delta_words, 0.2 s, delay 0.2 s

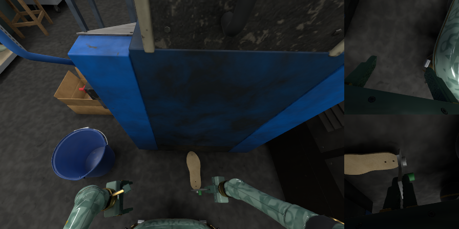R 191 857 17, -44 90 -1, -1 -1 -100, 6. L -188 703 -10, 33 94 5, 15 0 -99, 90. Base. Head 0 60. Camera 1018, 0 87 50, 100 0 0

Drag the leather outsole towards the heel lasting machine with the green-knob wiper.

R right 15 down 1 away 5 tipaway 2 tipleft 7 close 6 L right 0 tipaway 0 B500500500 E500500
